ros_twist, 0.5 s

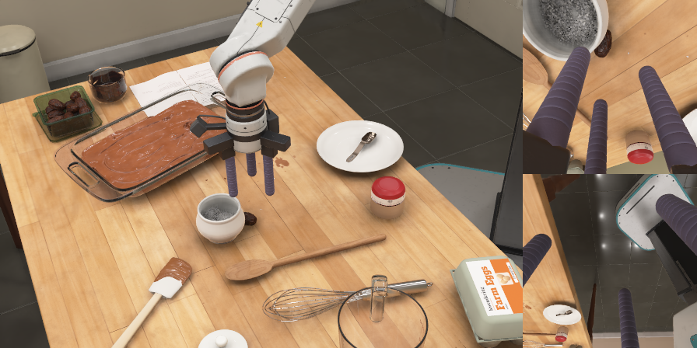R 434 41 252, 0 0 -100, 0 -100 0, 116. L 386 832 89, 0 0 -100, 34 -94 0, 58. Camera -8 1716 892, 30 -72 -63, -94 -35 -5

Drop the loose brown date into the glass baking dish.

right_twist: {linear: {x: 0.000, y: 0.000, z: 0.000}, angular: {x: 0.00, y: 0.00, z: 0.00}}
right_gripper: {position: 0.116}
left_twist: {linear: {x: -0.005, y: -0.002, z: -0.033}, angular: {x: 0.00, y: 0.00, z: -0.15}}
left_gripper: {position: 0.058}
